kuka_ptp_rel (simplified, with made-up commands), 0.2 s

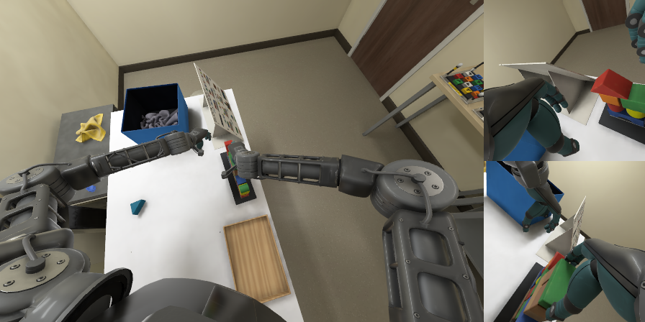R joints 84 9 -115 97 -140 50 -102, 459 121 244, 1 0 -100, 81 59 0, 80, tips 17 0 125, 24 94 126, 6 94 125, -10 43 56. L joints 31 63 -61 108 26 -49 59, 507 298 192, 1 -2 -100, -100 0 -1, 60, tips 15 -9 124, 24 -84 126, 6 -84 126, -10 -40 66. Torso joints 505. Base. Head 17 69. Camera 214 17 903, 35 11 -93, 30 -95 0

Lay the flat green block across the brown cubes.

R: GRIP(64.9)
R: SET_thumb({thumb_x -1.2, thumb_y -35.0, thumb_z 7.0})
R: SET_index({index_x 1.2, index_y 19.0, index_z 1.2})
R: SET_middle({middle_x 0.4, middle_y 18.7, middle_z 3.2})
L: PTP_REL {A1 -1.32, A2 0.98, A3 0.41, A4 1.00, A5 -1.40, A6 -0.35, A7 2.37}
L: GRIP(52.5)
L: SET_thumb({thumb_x -0.2, thumb_y -8.8, thumb_z 0.0})
L: SET_index({index_x 0.1, index_y 3.6, index_z 0.1})
L: SET_middle({middle_x 0.0, middle_y 4.6, middle_z -1.0})
